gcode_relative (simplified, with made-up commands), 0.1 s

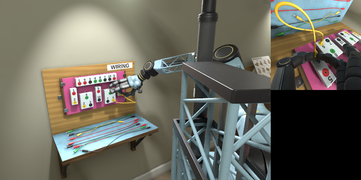R -391 807 948, -73 18 -66, -64 -51 57, 4, tips 0 -16 159, 30 95 176, 0 11 161, -30 95 176. Base. Camera -316 -412 1342, 2 96 -29, 100 -2 -1

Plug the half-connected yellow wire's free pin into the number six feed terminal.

G91 G1 X0.0 Y0.0 Z0.0 A0.0 B0.0 C0.0 S0.0
M100 (thumb) 0.0 -8.0 5.0
M100 (middle) 0.0 12.5 9.0
